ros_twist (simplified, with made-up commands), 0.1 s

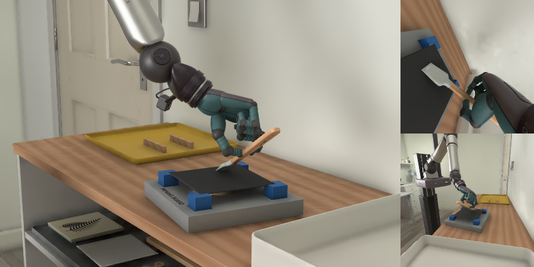R 640 -114 111, 27 -52 -81, 92 38 7, 4, tips 18 33 106, 19 59 108, 6 45 63, -10 43 56, -22 42 51. Base. Camera 455 -1273 419, 8 97 -22, 100 -8 0

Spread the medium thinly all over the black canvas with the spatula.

twist: {linear: {x: 0.064, y: 0.026, z: -0.003}, angular: {x: 0.00, y: 0.00, z: 0.00}}
gripper: {position: 0.000}
thumb: {thumb_x: 0.000, thumb_y: 0.000, thumb_z: 0.000}
index: {index_x: 0.000, index_y: 0.000, index_z: 0.000}
middle: {middle_x: 0.000, middle_y: 0.000, middle_z: 0.000}
ring: {ring_x: 0.000, ring_y: 0.000, ring_z: 0.000}
little: {little_x: 0.000, little_y: 0.000, little_z: 0.000}
cmd_vel: {linear: {x: 0.000, y: 0.000}, angular: {z: 0.00}}
